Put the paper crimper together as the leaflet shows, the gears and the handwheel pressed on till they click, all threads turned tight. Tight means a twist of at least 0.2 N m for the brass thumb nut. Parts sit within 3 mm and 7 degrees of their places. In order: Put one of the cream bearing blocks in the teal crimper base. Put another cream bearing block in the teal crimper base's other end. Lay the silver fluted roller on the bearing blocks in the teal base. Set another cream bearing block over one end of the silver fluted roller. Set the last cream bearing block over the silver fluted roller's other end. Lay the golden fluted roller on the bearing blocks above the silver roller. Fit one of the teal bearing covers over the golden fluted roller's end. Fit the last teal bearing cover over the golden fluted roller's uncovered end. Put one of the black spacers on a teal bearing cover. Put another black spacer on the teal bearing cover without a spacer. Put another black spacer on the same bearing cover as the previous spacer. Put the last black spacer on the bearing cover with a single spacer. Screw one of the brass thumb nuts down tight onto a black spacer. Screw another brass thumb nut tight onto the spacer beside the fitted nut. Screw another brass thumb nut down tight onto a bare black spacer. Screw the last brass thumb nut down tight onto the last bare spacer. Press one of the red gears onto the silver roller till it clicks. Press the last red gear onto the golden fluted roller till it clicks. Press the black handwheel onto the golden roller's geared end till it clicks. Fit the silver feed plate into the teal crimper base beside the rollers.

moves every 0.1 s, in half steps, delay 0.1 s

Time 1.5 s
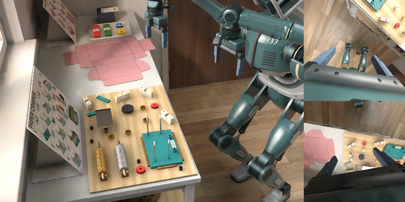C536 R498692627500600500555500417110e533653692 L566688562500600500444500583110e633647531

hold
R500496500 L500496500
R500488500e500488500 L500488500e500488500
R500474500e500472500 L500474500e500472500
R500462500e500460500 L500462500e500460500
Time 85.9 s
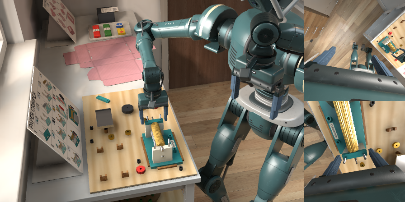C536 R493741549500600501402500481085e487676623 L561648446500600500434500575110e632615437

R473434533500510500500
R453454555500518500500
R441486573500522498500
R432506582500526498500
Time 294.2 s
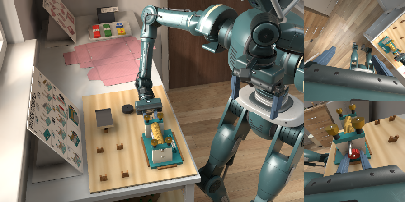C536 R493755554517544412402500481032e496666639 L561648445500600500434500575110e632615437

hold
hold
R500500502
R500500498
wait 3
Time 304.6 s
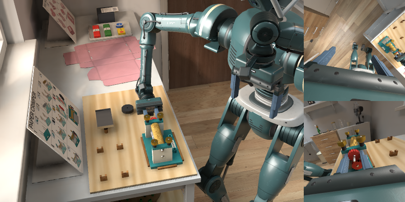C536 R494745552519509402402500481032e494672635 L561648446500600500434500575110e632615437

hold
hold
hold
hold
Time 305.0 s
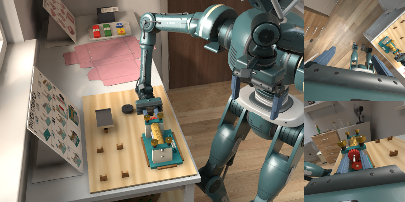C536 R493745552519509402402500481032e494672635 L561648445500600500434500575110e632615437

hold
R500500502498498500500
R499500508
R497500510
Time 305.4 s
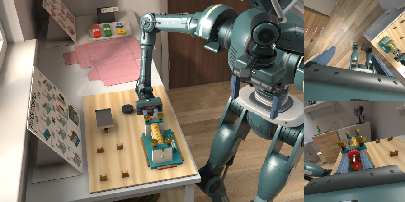C536 R493745552519508402402500481032e494672635 L561648446500600500434500575110e632615437

hold
R498500504
hold
hold
R500500500
R502500496
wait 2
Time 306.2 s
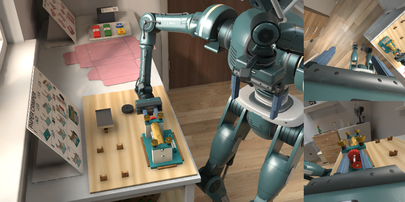C536 R493745553519508402402500481032e494672635 L561648446500600500434500575110e632615437

R500500498
hold
hold
R500500498500500500512
hold
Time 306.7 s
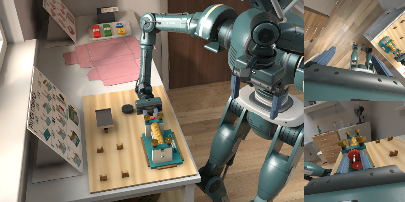C536 R493745552519508402402500481033e494672635 L561648446500600500434500575110e632615437

hold
hold
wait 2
R497500526
R489500551502500500527
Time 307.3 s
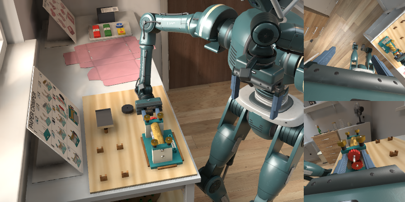C536 R493745552519508402402500480044e494672635 L561648446500600500434500575110e632615437

R482496562518502502500
R478490559535502506500
R471494553553504509500
R463504552567504509500
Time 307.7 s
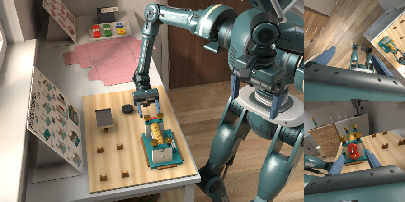C536 R489744565518526405402501482069e499665642 L561648446500600500434500575110e632615437

R459508549567506509500
R459508547563506509500
R462508544559506508500
R463510546557506506500
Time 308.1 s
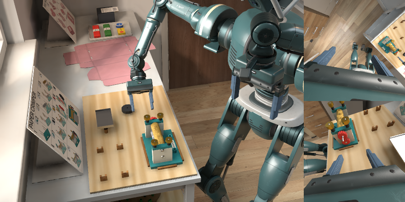C536 R481745575511567427401501486071e509654651 L561648446500600500434500575110e632615437

R463510546557506506500e484464484
R461510550561506506500e476468478
R459510555565506505500e474486479
R452510557567508505500
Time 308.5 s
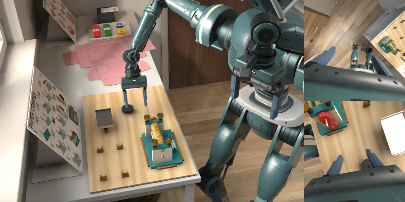C536 R473747585505592461400501490071e507647649 L561648446500600500434500575110e632615437

R454516559567510505500
R457518553559508504500
R473520533538506502500
R488518515520504502500
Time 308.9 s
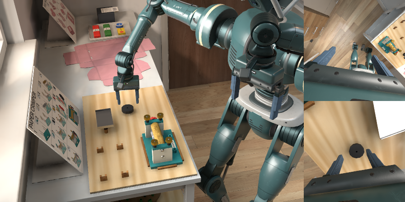C536 R464750596501600503400501496071e502654646 L561648446500600500434500575110e632615437

R497510506
hold
hold
hold
R500520500
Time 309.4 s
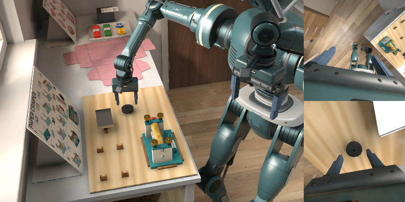C536 R463752597500600508400500497071e501658644 L561648446500600500434500575110e632614437

R502540500
R502548500
R500540498
R498526500
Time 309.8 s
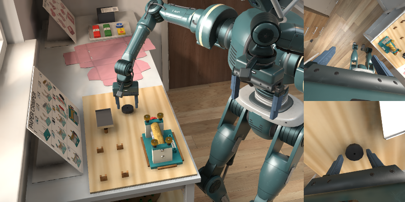C536 R463759597500600508400500497071e500662643 L561648446500600500434500575110e632615437

R500512500
hold
hold
R500500500500498500472
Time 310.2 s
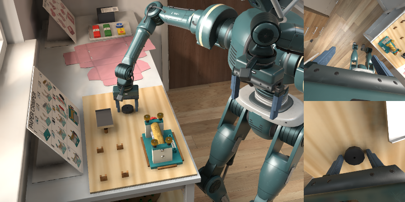C536 R463762597500600508400500497071e499665643 L561648446500600500434500575110e632614437

hold
R500500500500500500500
hold
hold
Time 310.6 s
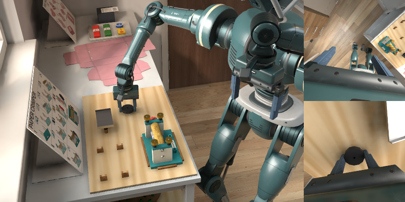C536 R463762597500600508400500497054e499665643 L561648446500600500434500575110e632614437

hold
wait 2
R505482491488498499500
R514464478474496499500
R530460463453494497500
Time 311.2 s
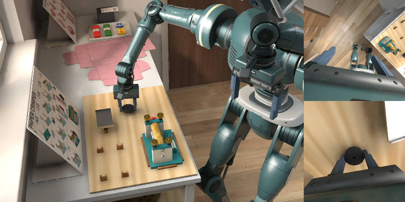C536 R464760596500600502400500496053e500663643 L561648446500600500434500575110e632615437

R543466447437492495500
R541470447435494495500
R534476456441496496500
R532480458445494498500
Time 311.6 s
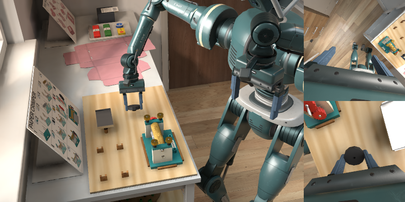C536 R472753586505592462400502491053e504650647 L561648446500600500434500575110e632614437

R530482461447494497500
R532482460449496495500
R534480458447496493500
R539478454439494492500
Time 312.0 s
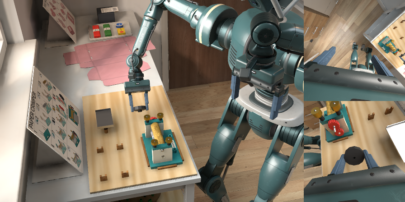C536 R479749578509572431401501487053e506650649 L561648446500600500434500575110e632615437

R543476449429492491500
R541476447425494490500
R533482454429496489500
R525492465447498493500
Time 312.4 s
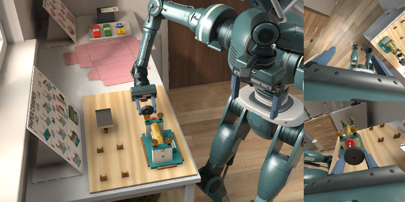C536 R488745568517529406402501482053e503660646 L561648446500600500434500575110e632615437

R516502476467498495500
R509504487486498497500
hold
hold
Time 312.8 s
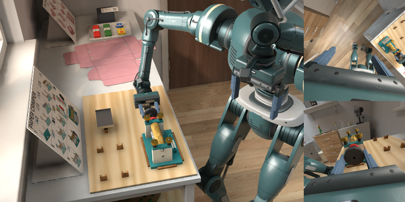C536 R491745563519508402402501481053e498671640 L561648446500600500434500575110e632615437

R500500500
R502500498
R503500494
R503500492
R503500490
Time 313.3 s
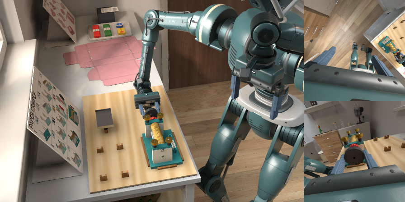C536 R492745562519508402402501481053e498671640 L561648446500600500434500575110e632615437

R503500488
R503500488
R501500490
R503500490
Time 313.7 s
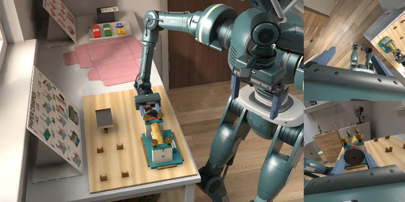C536 R492745560519508402402501481053e498671640 L561648446500600500434500575110e632614437

R503500488
R503500488
R503500488
R503500488
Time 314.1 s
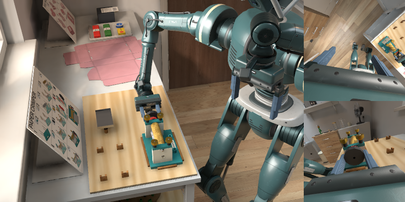C536 R492745558519508402402501481053e498672639 L561648446500600500434500575110e632614437

R503500488
R503500488
R503500486
R504500481
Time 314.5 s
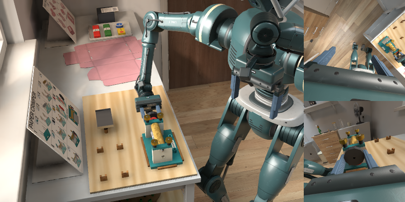C536 R493745557519508402402500481053e497672639 L561648446500600500434500575110e632614437

R506500477
R505500471
R507500467
R506500465
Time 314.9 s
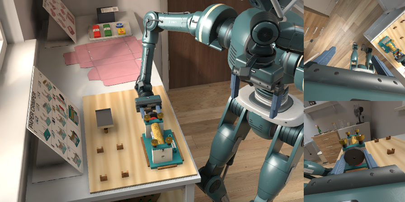C536 R493745556519508402402500481053e497673639 L561648446500600500434500575110e632614437

R500500498
hold
hold
R502500496
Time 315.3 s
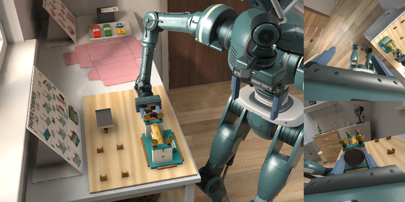C536 R493745556519509402402501481053e497672639 L561648445500600500434500575110e632615437

hold
hold
R500500502
R499500508
R497500510
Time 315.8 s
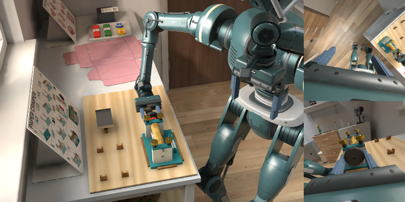C536 R493745556519509402402501481053e497673639 L561648446500600500434500575110e632615437

hold
R498500504
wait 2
R500500500
R502500496
hold
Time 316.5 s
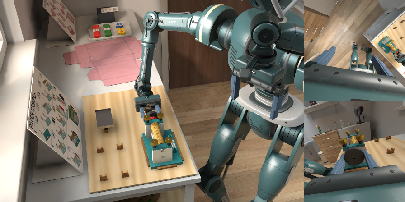C536 R492745557519509402402501481053e498672639 L561648446500600500434500575110e632614437

hold
hold
R500500498500500500512
hold
hold
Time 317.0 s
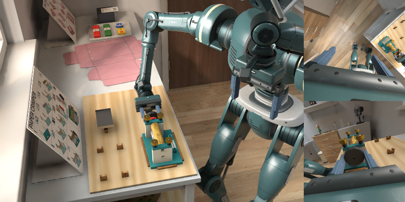C536 R492745557519509402402501481056e498672639 L561648446500600500434500575110e632614437

hold
hold
hold
R495500529
R490500553502500500521
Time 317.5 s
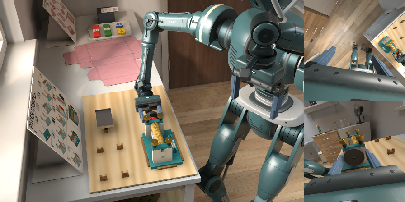C536 R492745557519508402402501481065e497672639 L561648446500600500434500575110e632614437

R481496564510500501500
R473488553524500503500
R465490534547502507500
R460496518568506511500
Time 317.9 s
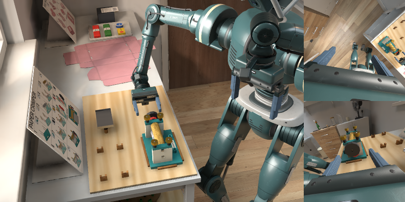C536 R488743569519521404402501481086e500666643 L561648446500600500434500575110e632615437

R455498509570510511500
R454500507561514508500
R456500507553516507500
R460500506547518503500
